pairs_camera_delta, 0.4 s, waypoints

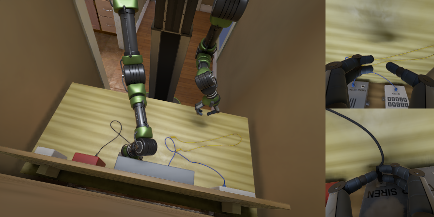R -166 276 868, -12 59 80, 97 25 -4, 5, tips 0 -13 128, 12 7 130, -12 11 130. L 237 34 942, -14 68 72, 98 20 0, 24, tips 0 21 130, 12 -20 131, -12 -20 131. Base. Camera 955, 10 -49 -87

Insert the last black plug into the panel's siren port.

R: position x=-3 y=+12 z=-11 rotation rx=-0.3 ry=+0.0 rz=+0.0 grip=-5 thumb thumb_x=+0 thumb_y=+7 thumb_z=-4 index index_x=+0 index_y=-6 index_z=-3 middle middle_x=+0 middle_y=-7 middle_z=-3 | L: position x=+0 y=-1 z=+0 grip=+1 thumb thumb_x=+0 thumb_y=+0 thumb_z=+0 index index_x=+0 index_y=+0 index_z=+0 middle middle_x=+0 middle_y=+0 middle_z=+0 | base forward=+0 left=+0 turn_left=+0.0
